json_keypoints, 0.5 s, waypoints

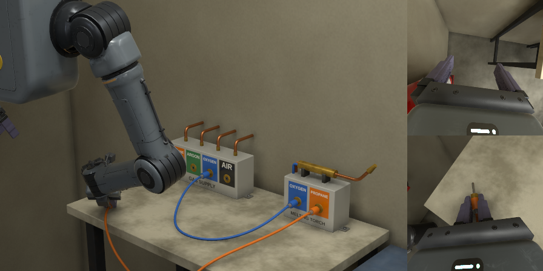R 360 50 858, 60 35 -72, 50 -87 0, 17. L 418 550 984, 45 -20 -87, -25 -96 9, 94. Base. Camera -1042 -1231 1674, 79 53 -31, 55 -83 -2
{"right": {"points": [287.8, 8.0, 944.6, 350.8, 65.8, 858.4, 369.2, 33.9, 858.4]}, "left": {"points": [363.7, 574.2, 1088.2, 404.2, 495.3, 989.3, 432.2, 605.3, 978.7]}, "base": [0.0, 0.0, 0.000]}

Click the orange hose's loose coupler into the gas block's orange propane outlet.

{"right": {"points": [301.7, 5.1, 984.6, 368.7, 55.8, 898.3, 379.0, 38.2, 898.4]}, "left": {"points": [364.8, 574.5, 1088.9, 405.2, 495.7, 989.9, 433.2, 605.7, 979.3]}, "base": [0.4, -0.1, 0.001]}
